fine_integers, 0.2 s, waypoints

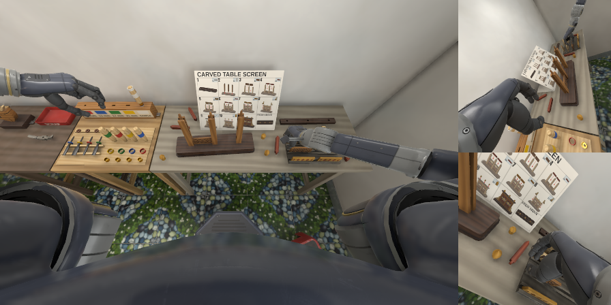R 465 -270 110, 0 1 -100, 100 1 0, 15, tips 15 32 124, 23 61 126, 6 62 125, -10 40 66, -21 39 60. L 442 425 358, 12 -17 -98, -55 81 -21, 37, tips 15 -21 124, 23 -73 125, 6 -73 125, -10 -40 66, -21 -39 60. Base. Head 0 62. Camera 97 1 715, 47 0 -88, 0 -100 0
46472,-27005,10963,-22035,-22280,-152,1455,1526,3207,12406,2343,6130,12569,622,6194,12533,-982,4012,6625,-2103,3881,5988,44169,42483,35819,-9008,29287,-3078,3700,1505,-2088,12378,2314,-7267,12492,632,-7310,12498,-986,-4015,6620,-2124,-3887,5960,0,0,0,-5,10826

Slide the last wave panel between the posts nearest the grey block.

47073,-32196,10229,-22169,-22228,-49,1503,1536,3174,12414,2343,6149,12575,621,6213,12541,-991,4024,6585,-2080,3883,5995,44168,42479,35808,-9008,29287,-3070,3715,1525,-2141,12381,2311,-7272,12489,628,-7277,12492,-991,-4021,6563,-2098,-3881,5965,-11,-7,0,-9,10824
